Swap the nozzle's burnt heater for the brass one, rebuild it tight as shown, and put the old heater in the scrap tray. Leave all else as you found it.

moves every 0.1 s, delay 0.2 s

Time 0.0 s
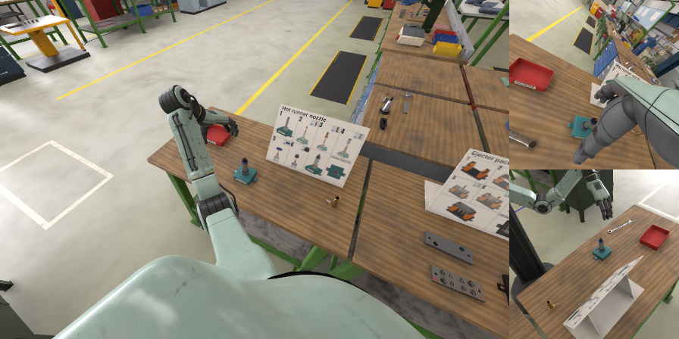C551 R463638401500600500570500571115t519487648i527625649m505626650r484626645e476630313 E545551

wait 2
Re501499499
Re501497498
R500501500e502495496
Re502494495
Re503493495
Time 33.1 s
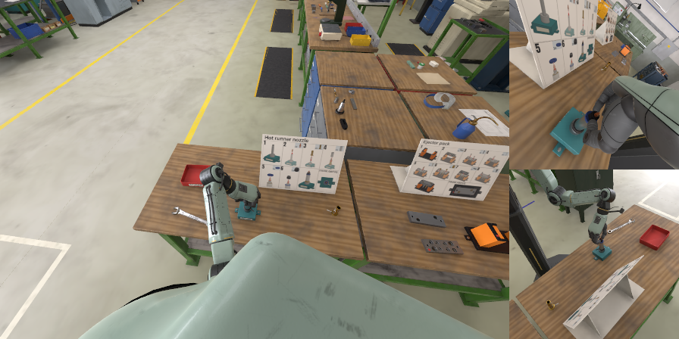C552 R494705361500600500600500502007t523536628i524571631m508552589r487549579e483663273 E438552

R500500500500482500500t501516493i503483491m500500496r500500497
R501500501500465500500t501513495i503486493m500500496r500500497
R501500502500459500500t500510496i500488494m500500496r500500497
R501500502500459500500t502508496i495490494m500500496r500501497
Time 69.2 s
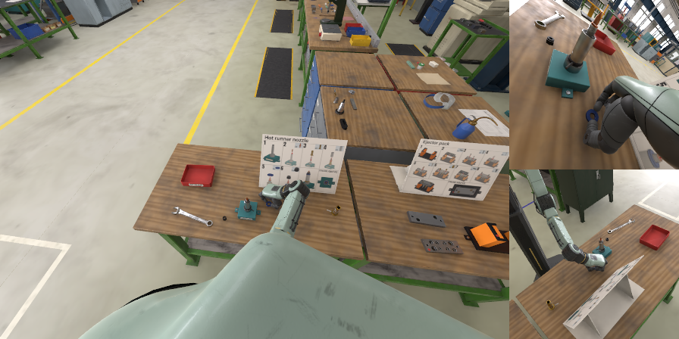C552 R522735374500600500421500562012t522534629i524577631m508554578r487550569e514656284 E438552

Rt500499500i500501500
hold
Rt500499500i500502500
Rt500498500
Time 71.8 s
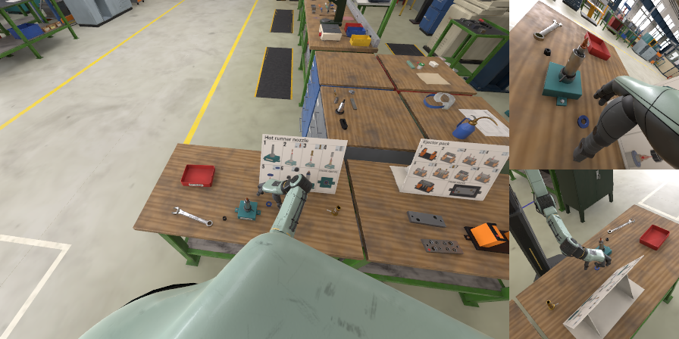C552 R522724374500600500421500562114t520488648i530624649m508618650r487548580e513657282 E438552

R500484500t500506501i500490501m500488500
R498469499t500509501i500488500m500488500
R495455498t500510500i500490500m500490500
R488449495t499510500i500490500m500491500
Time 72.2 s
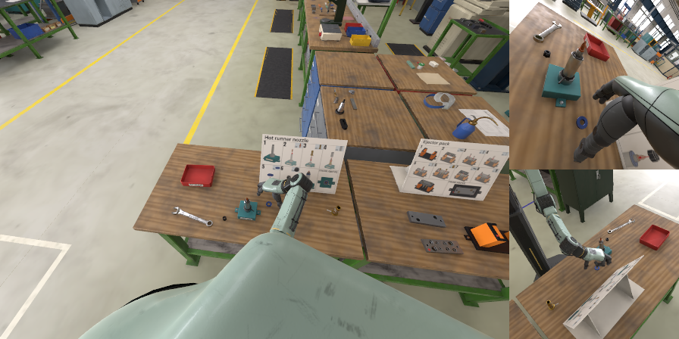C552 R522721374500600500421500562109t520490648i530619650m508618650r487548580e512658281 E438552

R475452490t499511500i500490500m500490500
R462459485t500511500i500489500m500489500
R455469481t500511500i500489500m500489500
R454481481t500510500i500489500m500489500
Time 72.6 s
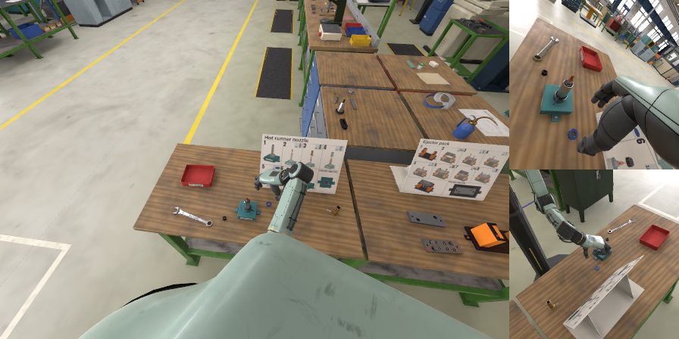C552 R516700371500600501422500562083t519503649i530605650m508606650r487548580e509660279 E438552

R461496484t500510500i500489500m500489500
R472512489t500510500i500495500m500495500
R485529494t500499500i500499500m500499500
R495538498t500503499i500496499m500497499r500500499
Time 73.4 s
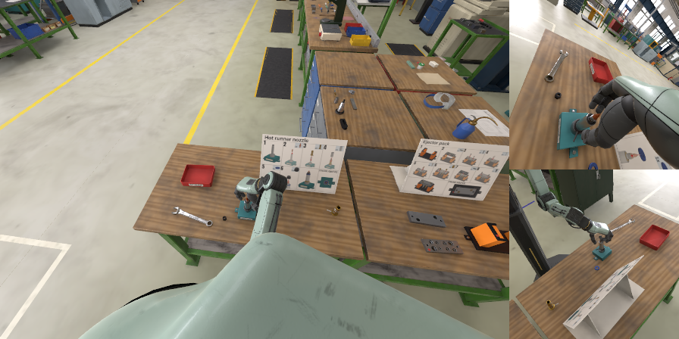C552 R493705362500600499421500562047t519521648i530587650m508587649r487548579e499666266 E438552

Rt500505500i500495500m500496500
Rt500504500i500496500m500496500
Rt500504500i500495500m500496500
Rt500505500i500495500m500496500
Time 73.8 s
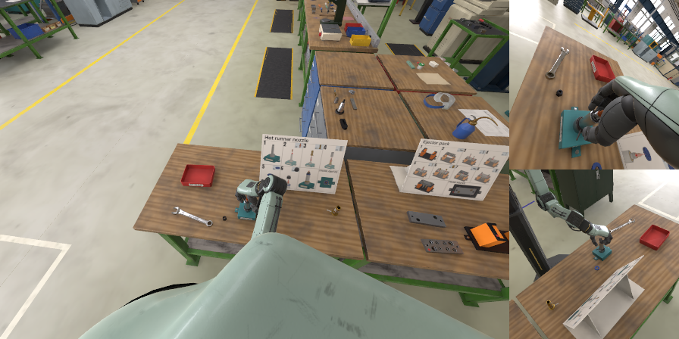C552 R493709362500600500421500562036t519527649i530582650m508582650r487548580e499666265 E438552

Rt500505500i500495500m500496500
Rt500505500i500495500m500496500
Rt500505500i500495500m500496500
Rt500501500i500501500m500496500
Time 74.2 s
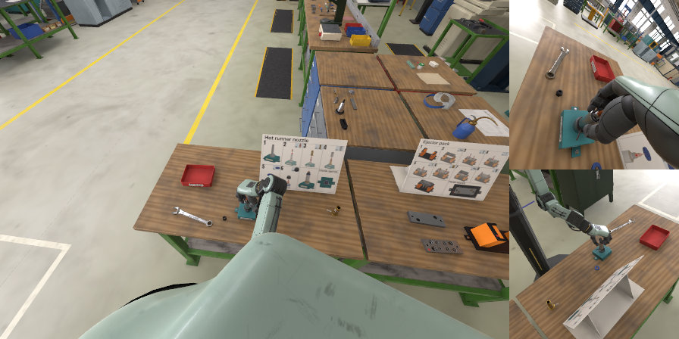C552 R493708362500600500421500562026t520532649i530576650m508578650r487548580e499666265 E438552

Rt500502500i500498500m501500500
R500500500t501508498i499495499m500498499r500500498
Rt501512497i499492498m500496498r500500496
hold
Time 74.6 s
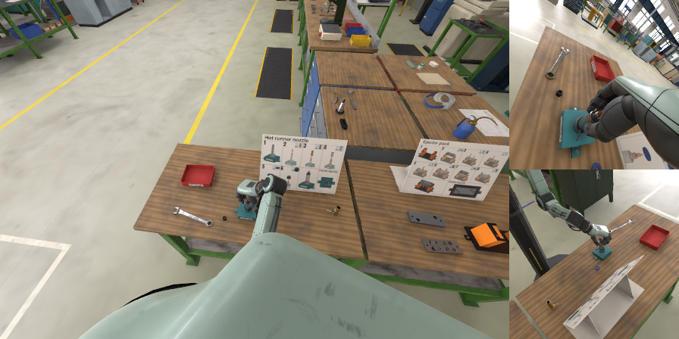C552 R493708362500600500421500562022t520534649i531575651m508575650r487548580e499666265 E438552

Rt501512497i499492498m500494498r500500496
Rr500500497
Rr500500497
Rr500500497
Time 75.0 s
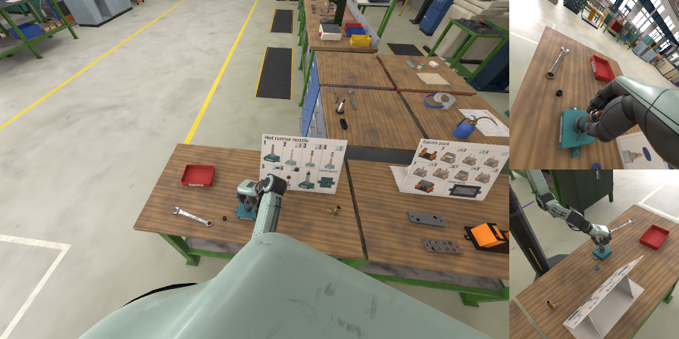C552 R493708362500600500421500562019t520535649i531573650m508574650r487548575e499666265 E438552

R500498500
R500493500r500501497
R500485500
R500475500r500501497
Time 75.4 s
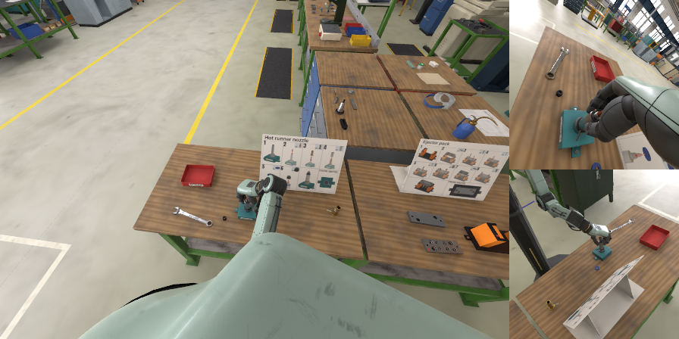C552 R493708362500600500421500562019t520535649i531573651m508574650r487549572e499666265 E438552

R500467500t501513497r500501498
R500460500t501515496i499492497m499494497r500501498
R500456500t502516496i499491497m499493497r500502499
R500458501
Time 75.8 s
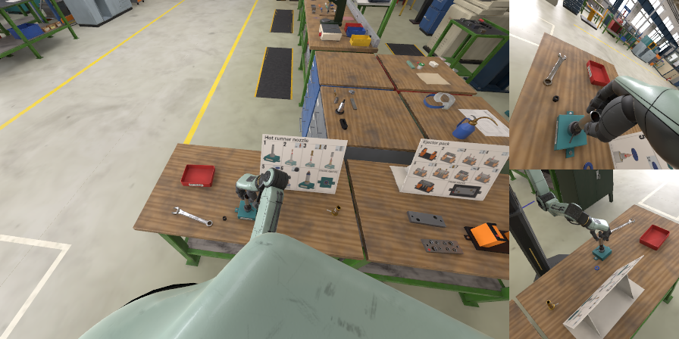C552 R493698362500600500421500562019t520535649i531573651m508574650r487550569e500665267 E438552

R499467505
R498489514
R497511523i498492497
R496528530
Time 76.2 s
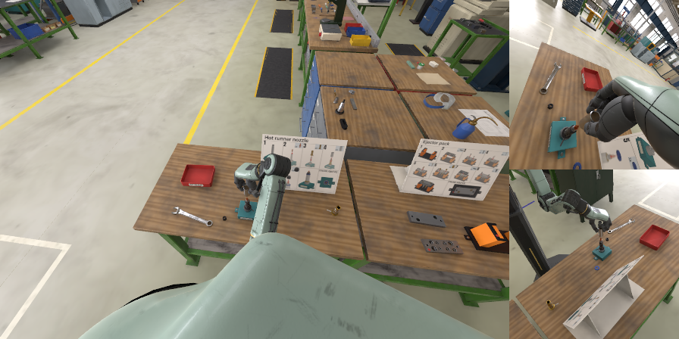C552 R493681363500600501421500562018t520536649i532572650m507574649r487552568e501663274 E438552

R496539533
R496543533
R496543533
R496540531
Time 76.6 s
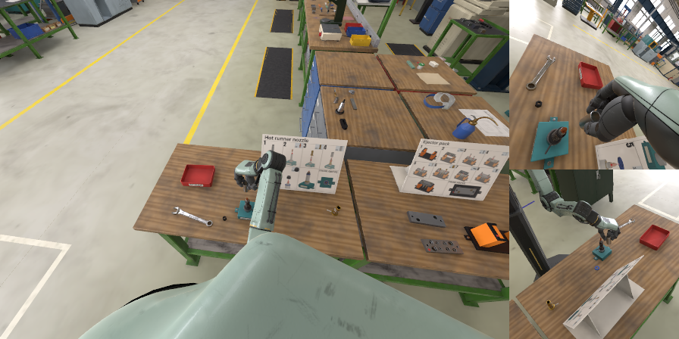C552 R492691375500600499421501562018t520536649i531572650m507574649r487552568e501660281 E438552

R496537527
R498537518
R499535509
R499527503
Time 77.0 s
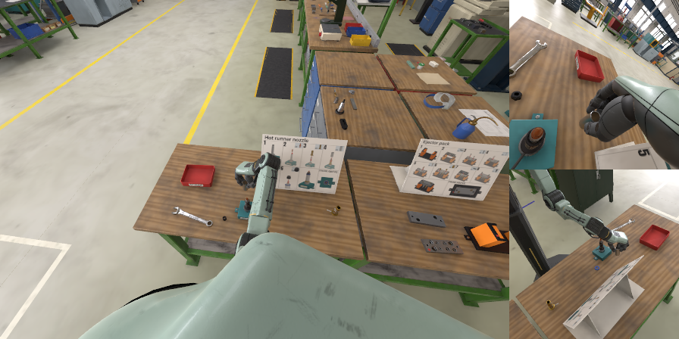C552 R490709389500600498421501562018t520536649i531572650m507574649r487552568e501654290 E438552

R500518500
R500510499
hold
hold
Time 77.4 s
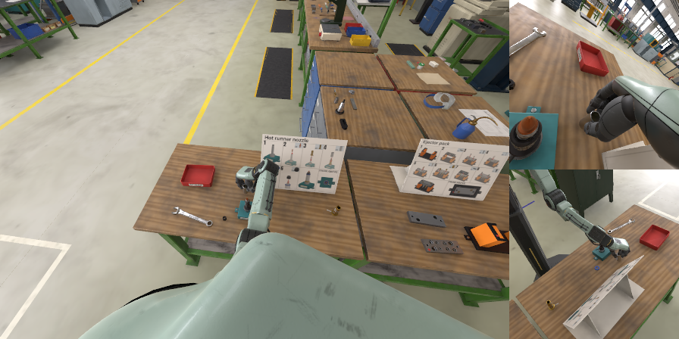C552 R490722391500600499421500562018t520536649i531572650m507574649r487552568e502653293 E438552

Rt501512497i498494498m500495498
Rt500504499i499498499m500498499
R500499500t500499500i501500500m500501500
Ri501500500
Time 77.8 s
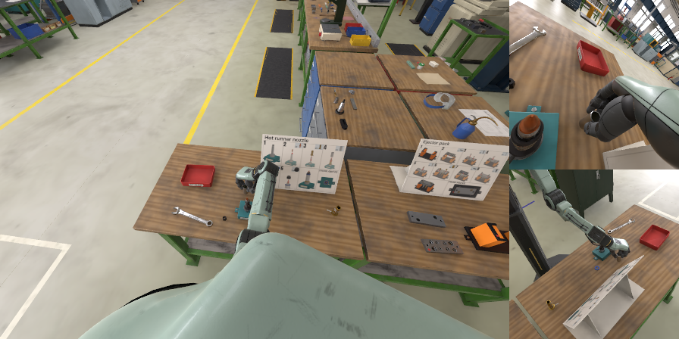C552 R489722391500600500421500562019t520535649i531573650m507574649r487552568e502653293 E438552

Rt500499500i500501500m500501500
Rm500501500
Rt500497500i499503500m500503500
Rt500494500i500509500m500507500r500499503
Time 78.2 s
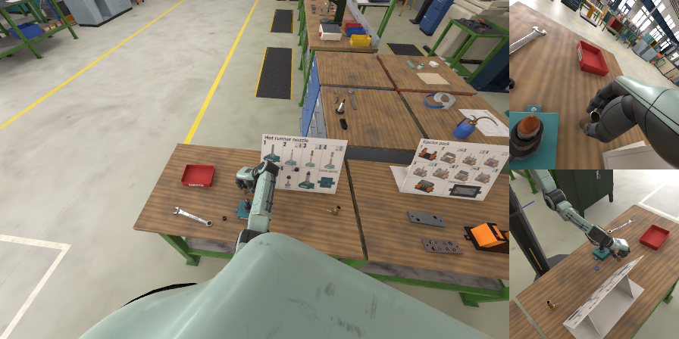C552 R489722391500600500421500562022t520533649i532574650m507576650r487552568e502653293 E438552

Rt500492500i500512500m500510500r500499506
R500498500t500501500i500502500m501501500r500499506
R500487500t500501500i499501500m501501500r500499506
R500474499t500499500i499502500m500502500r500498505
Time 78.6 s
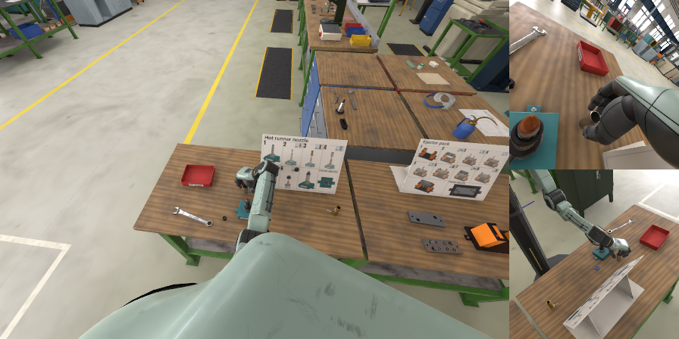C552 R489722391500600500421500562035t519528649i531582650m507583650r487551571e502653293 E438552

R501462496i500504500r500498505
R501456491m500502500
R502461479
R504469467
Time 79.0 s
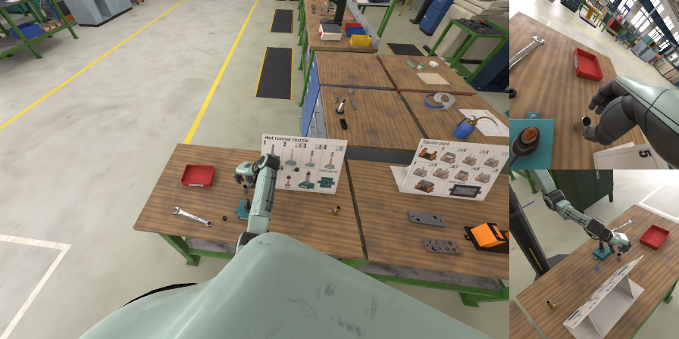C552 R490709390500600501421500562039t519527649i531586650m508586650r487548579e501654291 E438552

R506473458
R506474453
R505485456
R504500465
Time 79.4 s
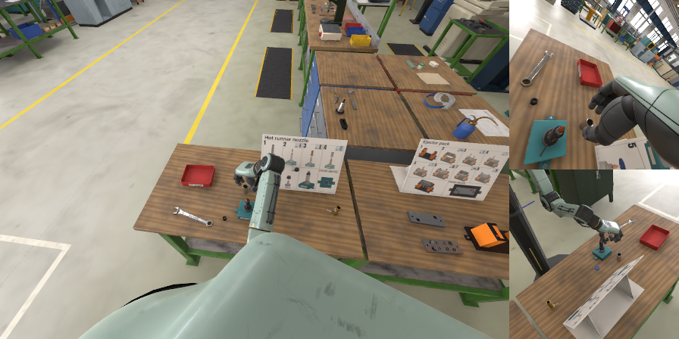C552 R492695375500600501422499562040t519526649i531586650m508586650r487548580e501660281 E438552

R502519478
R501535492
R501537499
R501530500t500503500i500498500
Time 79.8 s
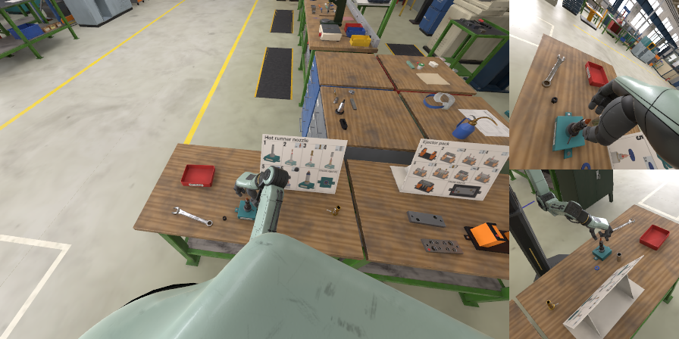C552 R493698362500600501421500562040t519526649i531586650m508586650r487548580e500665268 E438552

R500517499t500506500i500495500m500496500
Rt500507500i500494500m500495500
Rt500506500i500494500
R500500500t500505500i500494500m500495500
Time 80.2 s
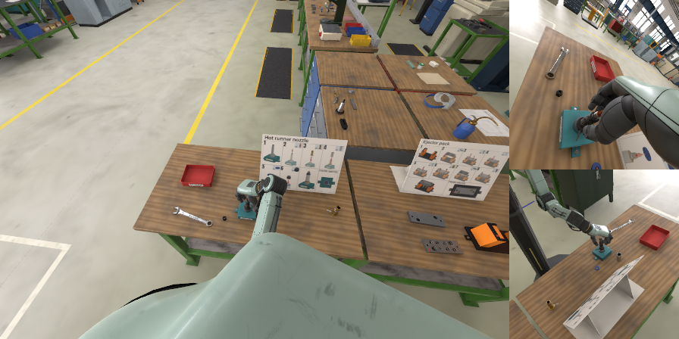C552 R493708362500600500421500562034t519530649i531583650m508584650r487548580e499666265 E438552

Rt500505500i500494500m500495500
Rt500505500i500494500m500495500
Rt500502500i500494500m500495500
Rt500500499i500494499m500495500
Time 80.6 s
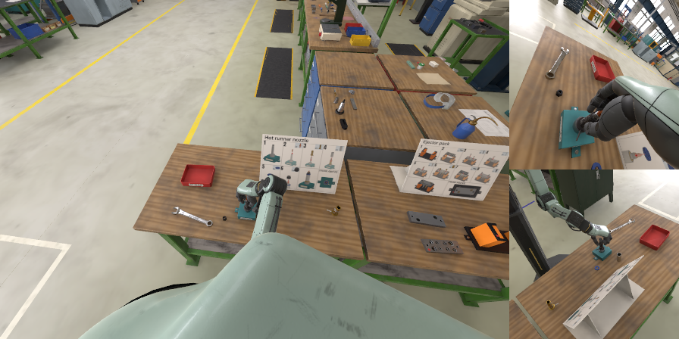C552 R493708362500600500421500562020t520536649i531575650m508577650r487548580e499666265 E438552

Ri500498499m500495500
Rm500495500
Rt500505499i499498499m500499499
Rt501510498i499495499m500498498r500500497
Rt501513497i499494499m500497498r500500496
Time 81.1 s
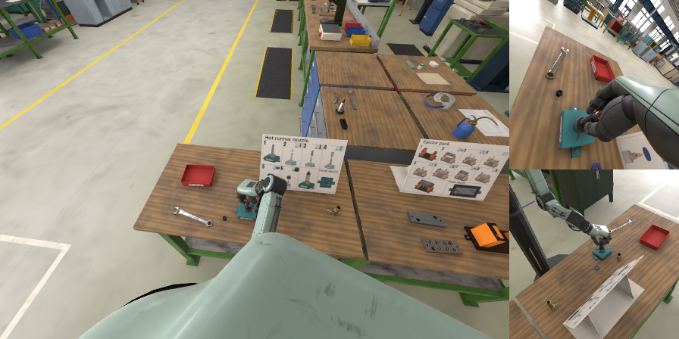C552 R493708362500600500421500562016t520536649i531571650m508572650r487548580e499666265 E438552

Rt501511497
Rm500496498r500500497
Rr500500497
Rm499495498r500500497
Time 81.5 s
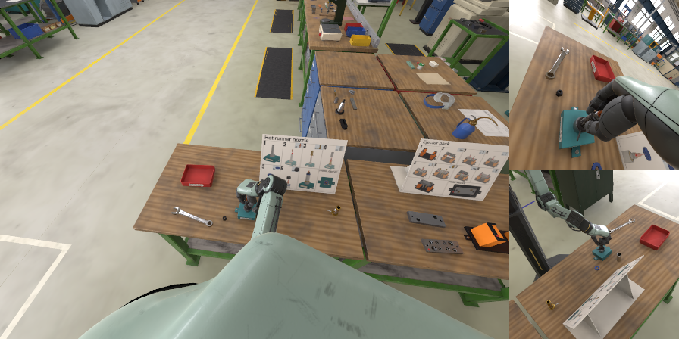C552 R493708362500600500421500562013t520539648i531570650m508572650r487548576e499666265 E438552

Rr500501497
Ri498494498r500501497
R500495500
R500489500r500501497
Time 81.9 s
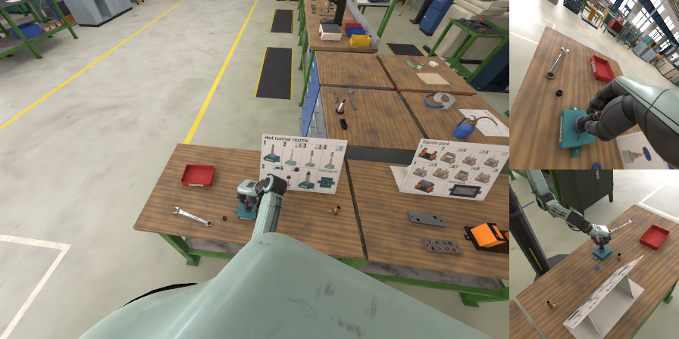C552 R493708362500600500421500562013t520539648i531570650m508572649r487549572e499666265 E438552

R500479501t501511497
R500470500i499493498r500501498
R500461500t501513496i499492497m500495498r500502499
R500456501t501514496
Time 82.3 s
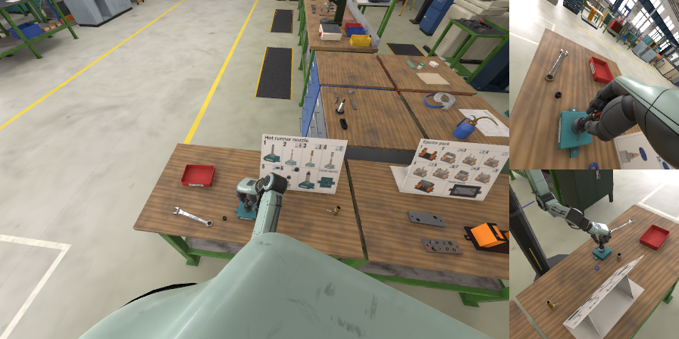C552 R493704362500600500421500562013t520538648i531570650m507571649r487550569e499666266 E438552

R500454501
R498456501
R490468507499504500500
R480484515499509500500
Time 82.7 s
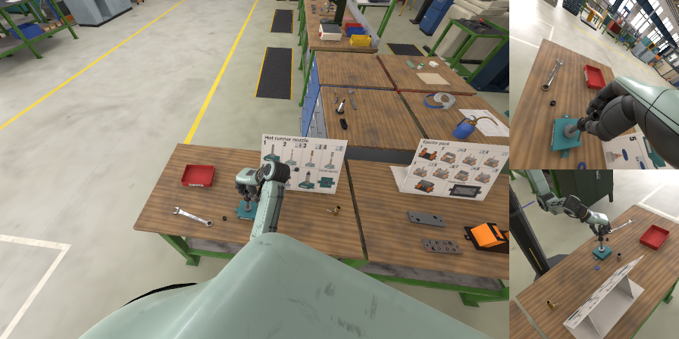C552 R493685362500600500421500562012t519539648i531569650m508571649r487552568e501664271 E438552

R469500523500513500500
R462512528500515500500
R458518531500517500500
R456519533501519500500
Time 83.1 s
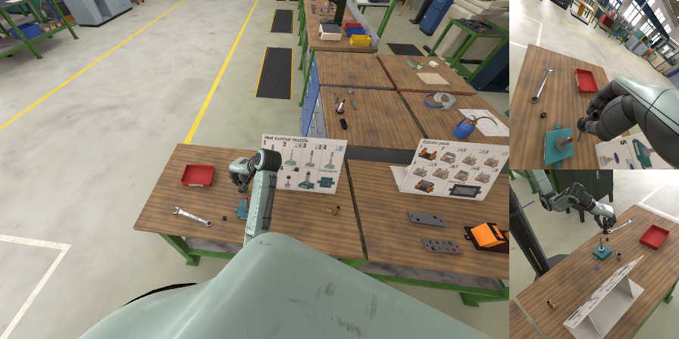C552 R485677368500600500430500571012t519539648i531569650m508571649r487552568e498662277 E438552

R455519534502519500500
R454519534502519500500
R454519534502519500500
R454519534502519500500
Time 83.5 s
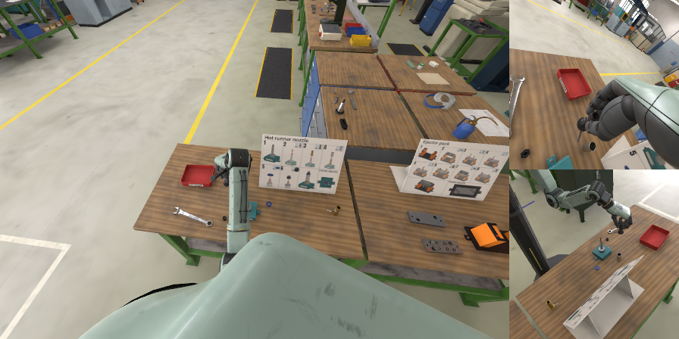C552 R466685383500600498452501588012t519539648i531569650m508571649r487552568e489661280 E438552

R456518532502518500500
R459517530502517500500
R462516528502516500500
R467514525502514500500
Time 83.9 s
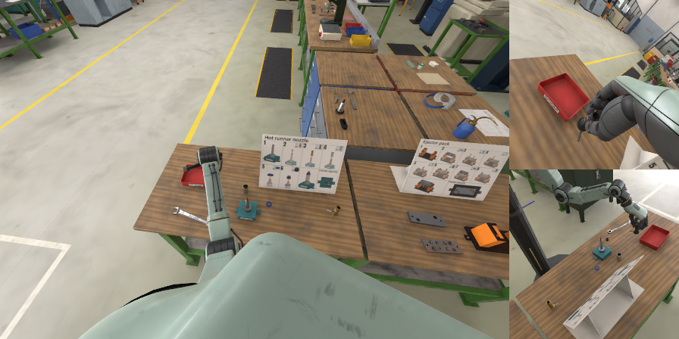C552 R446694398500600498479502598012t519539648i531569650m508571649r487552568e478655289 E438552

R470512523502513500500
R477509518501510500500
R484506512501507500500
R491504506
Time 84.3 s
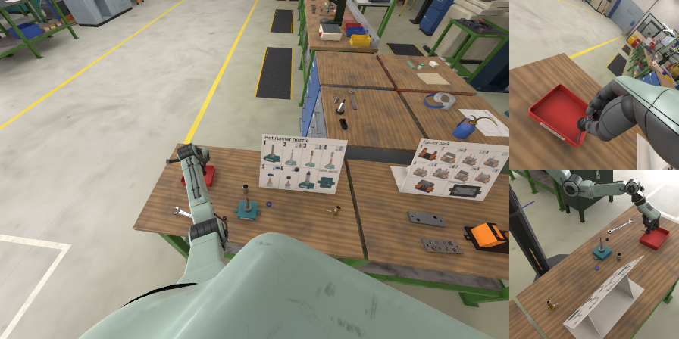C552 R431701409500600499501501600012t519539648i531569650m508571649r487552568e467645299 E438552

R497501502501501500500
R500500500
hold
hold
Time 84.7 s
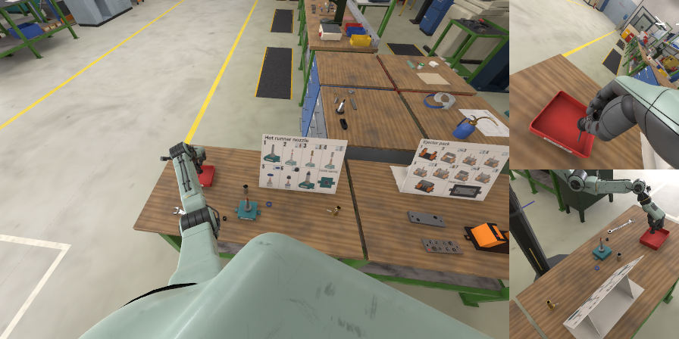C552 R426703413500600500508500600012t519539648i531569650m508571649r487552568e463640303 E438552

hold
hold
R500508500
R500518501
R499524502
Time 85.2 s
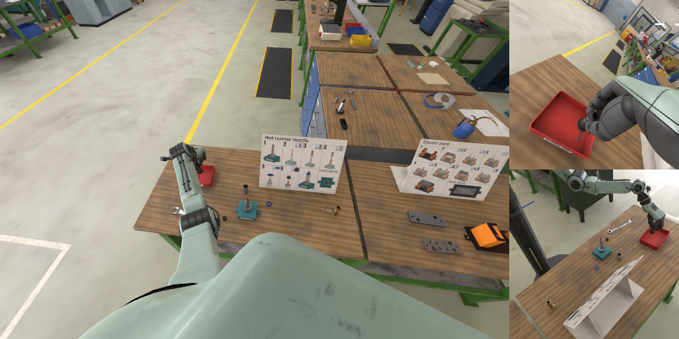C552 R426703413500600500508500600012t519539648i531569650m508571649r487552568e463640303 E438552

R499525503
R499523502
R500519500
R500513500
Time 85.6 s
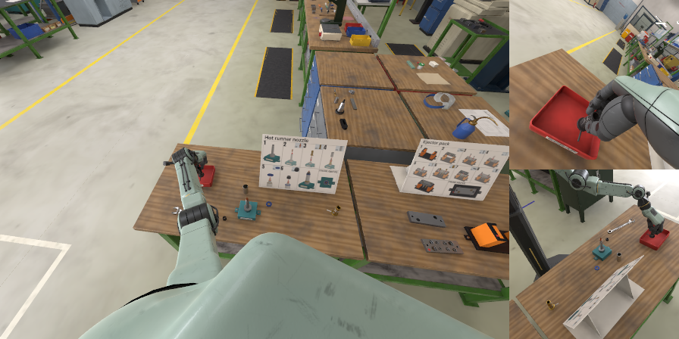C552 R426713413500600500507500600012t519539648i531569650m508571649r487552568e462637306 E438552

R500509499
R500504500
hold
hold
